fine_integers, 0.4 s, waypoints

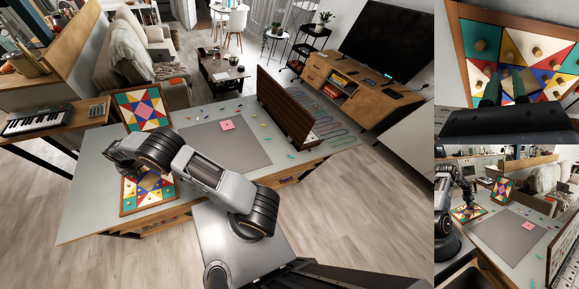R 448 418 58, 0 1 -100, 34 -94 -1, 22. Base. Camera 8 142 736, 55 -20 -81, -34 -94 0
44776,41818,5834,-30896,-5347,-67,2169,0,0,0

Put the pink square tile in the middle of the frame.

49404,27747,8854,-30906,-5342,-40,2569,-3,0,-1
